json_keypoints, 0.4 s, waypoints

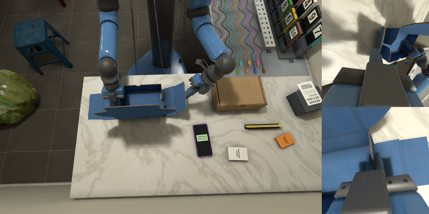R 529 -89 21, 53 15 -83, 27 -96 0, 7. L 416 235 94, 33 -49 -81, 21 -79 57, 0. Base. Camera 740 186 857, -30 -7 -95, -21 98 -1
{"right": {"points": [464.9, -106.2, 120.7, 525.1, -75.7, 20.6, 532.2, -101.6, 20.6]}, "left": {"points": [377.0, 293.7, 190.8, 418.6, 226.9, 99.7, 414.3, 242.8, 88.3]}, "base": [0.0, 0.0, 0.000]}

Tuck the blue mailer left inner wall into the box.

{"right": {"points": [465.9, -106.3, 109.7, 526.2, -76.5, 9.5, 532.8, -100.4, 9.5]}, "left": {"points": [398.4, 228.1, 223.1, 438.8, 158.7, 133.2, 433.9, 176.7, 120.0]}}
